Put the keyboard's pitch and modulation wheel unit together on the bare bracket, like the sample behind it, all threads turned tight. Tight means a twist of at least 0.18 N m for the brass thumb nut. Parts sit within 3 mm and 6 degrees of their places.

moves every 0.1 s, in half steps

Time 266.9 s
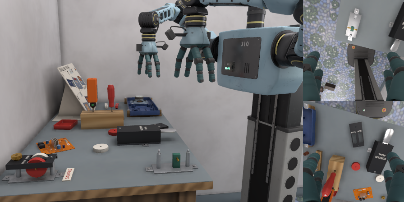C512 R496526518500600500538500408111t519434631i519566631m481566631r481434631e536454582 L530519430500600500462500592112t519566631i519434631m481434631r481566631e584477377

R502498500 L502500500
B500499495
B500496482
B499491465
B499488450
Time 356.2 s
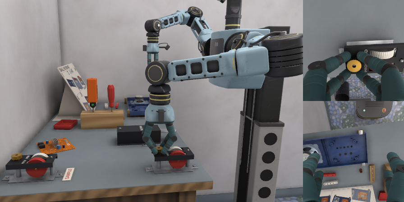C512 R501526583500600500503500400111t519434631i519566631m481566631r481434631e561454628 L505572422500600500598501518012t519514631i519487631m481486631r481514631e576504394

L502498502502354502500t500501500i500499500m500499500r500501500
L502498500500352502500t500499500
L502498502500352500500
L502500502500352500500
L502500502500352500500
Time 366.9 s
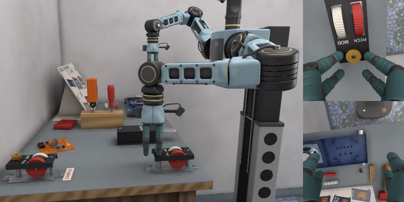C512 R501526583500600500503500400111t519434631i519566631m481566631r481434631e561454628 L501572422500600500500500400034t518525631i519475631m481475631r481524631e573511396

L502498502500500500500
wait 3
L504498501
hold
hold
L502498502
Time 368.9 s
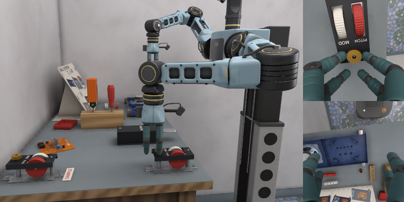C512 R501526583500600500503500400111t519434631i519566631m481566631r481434631e561454628 L501572422500600500500500400025t518522631i519481631m481488631r481515631e573511396

Lm500505500r500495500
Lm500505500r500494500
Lm500505500r500495500
Lm500504500r500495500
Lr500495500
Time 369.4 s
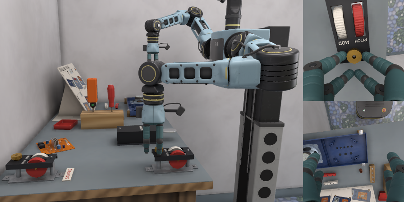C512 R501526583500600500503500400111t519434631i519566631m481566631r481434631e561454628 L501572422500600500500500400025t518522631i519481631m481494631r481509631e573511396

Lt500489496i500518493m500515492r500484492
Lt500478490i500533482m500529479r500470479
Lt500471485i500542472m500538467r500462468
hold
Li500541472
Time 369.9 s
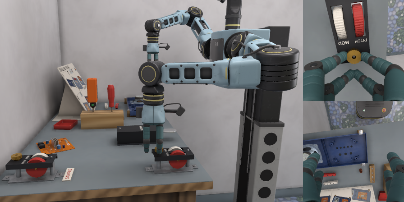C512 R501526583500600500503500400111t519434631i519566631m481566631r481434631e561454628 L501572422500600500500500400019t518518630i519483631m481496630r481505630e573511396

hold
hold
hold
L503498504500512500500
L503498504500522500500
L503498506500530500500
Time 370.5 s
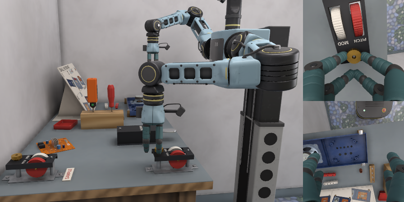C512 R501526583500600500503500400111t519434631i519566631m481566631r481434631e561454628 L501572422500600500494500400019t518518630i519483631m481496630r481505630e573511396

L503498506500534500500
L503498506500534500500
L503498506500536500500
L503498506500534500500
L501498506500534500500
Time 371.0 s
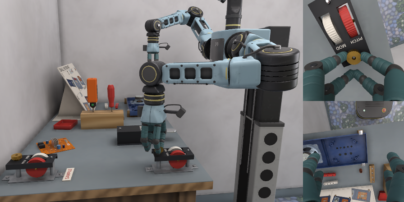C512 R501526583500600500503500400111t519434631i519566631m481566631r481434631e560454628 L502572423500600500471501404018t519518629i519483631m481496630r481505630e573511396

L501498508500534500500
L501498508500536500500
L503498508500536500500t500476489i500539475m500534472r500466473
L505496505500534502500t500475488i500540473m500535470r500465471
L505498505500534502500t500474487i500541471m500537468r500464469
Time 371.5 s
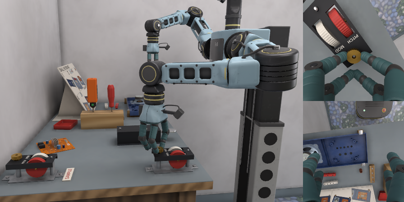C512 R501526583500600500503500400111t519434631i519566631m481566631r481434631e561454628 L502572424500600501449501414018t519518629i519484631m481496630r481505630e573512396

L505498505500534500500
L505498505500536500500
L505498505500534500500
L505498505498534500500
L507498505498534500500
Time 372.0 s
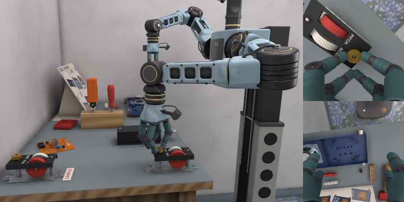C512 R501526583500600500503500400111t519434631i519566631m481566631r481434631e561454628 L502572425500600501430501428018t520518629i519484631m481496630r481505630e573511396

L505498503500528500500
L505498503500522500500
L502498502500498500500
hold
hold
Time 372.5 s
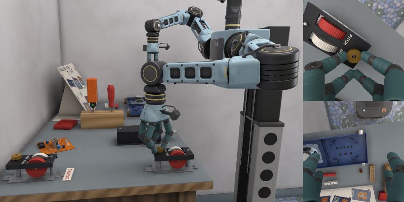C512 R501526583500600500503500400111t519434631i519566631m481566631r481434631e561454628 L502572425500600501426501433018t520518629i519484630m481496630r481505630e573511396

hold
Li501541471
Li501541471
L502498502500508500500i501541471
L504498501500514500500i502541471
L505498503500520500500i502541471
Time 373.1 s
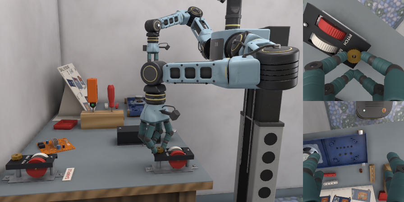C512 R501526583500600500503500400111t519434631i519566631m481566631r481434631e561454628 L503572425500600501424501435018t520518629i519484630m481496630r481505630e573511396

L505498503500522500500i502541471
L505498503500518500500i502541471
Li502541471
Lt498474488i502541471
Li502541471
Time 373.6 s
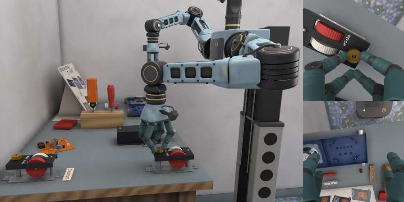C512 R501526583500600500503500400111t519434631i519566631m481566631r481434631e561454628 L503572426501600501419501442018t519518629i519484630m481496630r481505630e573511395

Li502541471
Li502541471
Lt500483494i502528486m500525484r500475484
Lt500497499i500505498m500505498r500495498
Lt500502500i500498500m500498500r500502500
Lt500503500i500496500m500496500r500504500
Lt500508500i500492500m500489500r500511500
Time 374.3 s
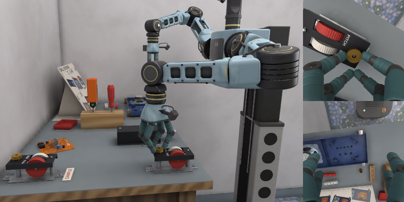C512 R501526583500600500503500400111t519434631i519566631m481566631r481434631e561454628 L503572426501600501418501442024t519521630i519481631m481493631r481508631e573511395

Lt500511501i500491500m500482500r500516500
Lt499508501i500495500r500515500
Lt499500501m500489500
Lt500496500
Lm500497500r500502500
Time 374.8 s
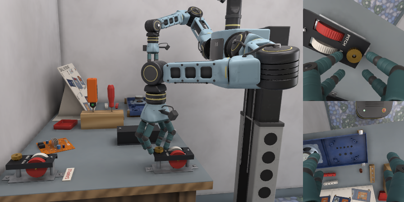C512 R501526583500600500503500400111t519434631i519566631m481566631r481434631e561454628 L503572426501600501418501442037t518528631i519474631m481476631r481524631e573511396

Lt500498500
hold
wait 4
L502482500t500510500i500490500m500490500r500510500
L502464500t500514500i500486500m500486500r500515500
L502440502m500487500
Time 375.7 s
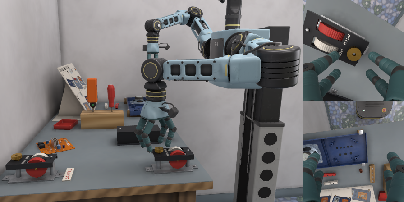C512 R501526583500600500503500400111t519434631i519566631m481566631r481434631e561454628 L503569426501600501418501442054t519536631i519465631m481466631r481534631e573510395

L502420502
L502408502
L502408500
L502434502
L502462502
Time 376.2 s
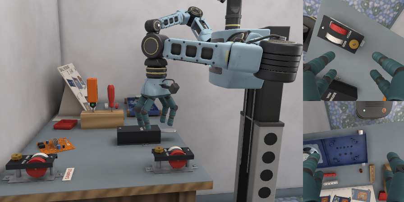C512 R501526583500600500503500400111t519434631i519566631m481566631r481434631e561454628 L503553426500600501418500442063t518540631i519461631m481461631r481540631e573507395

hold
hold
hold
hold
hold
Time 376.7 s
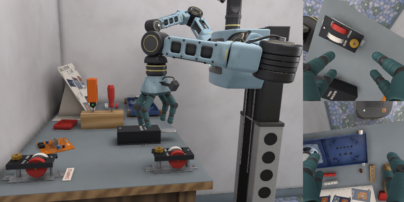C512 R501526583500600500503500400111t519434631i519566631m481566631r481434631e561454628 L503552426501600501418501442063t518540631i519461631m481461631r481540631e572507395

hold
hold
hold
hold
hold
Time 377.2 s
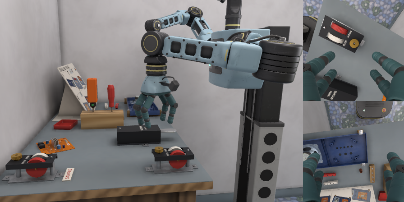C512 R501526583500600500503500400111t519434631i519566631m481566631r481434631e561454628 L503552426501600501418501442063t518540631i519461631m481461631r481540631e572507395

done
